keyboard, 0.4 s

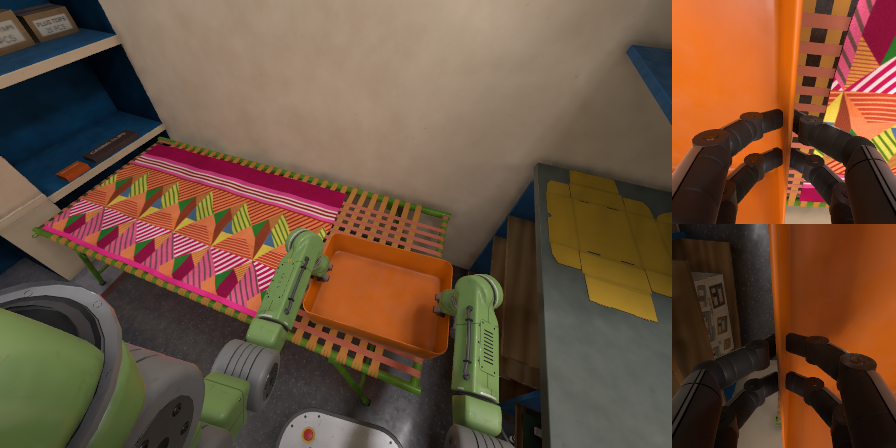R 335 813 344, 8 96 26, -95 0 31, 0, tips 18 -6 146, 18 7 146, -18 6 146, -18 -7 146. L -58 813 470, 9 96 25, -95 1 31, 0, tips 18 6 146, 18 -6 146, -18 -6 146, -18 7 146. Base. Head 14 50. Camera 1467, 0 77 64, 100 0 0

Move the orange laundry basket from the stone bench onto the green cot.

R> d5 f88 s5 e1 L> d8 f88 w4 e1
